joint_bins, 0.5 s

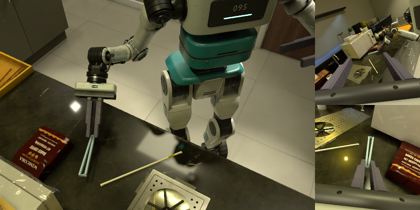R joints -29 8 63 137 -129 71 -17, 312 -535 63, 78 -27 -56, -31 -95 3, 13. L joints 39 36 -10 117 -64 74 -50, 387 53 325, -3 -99 -14, -95 7 -29, 88. Torso joints 401. Camera 893 -484 839, -63 18 -76, 27 96 1

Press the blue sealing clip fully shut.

117 158 136 125 184 130 78 21 162 97 73 102 84 129 108 119 128
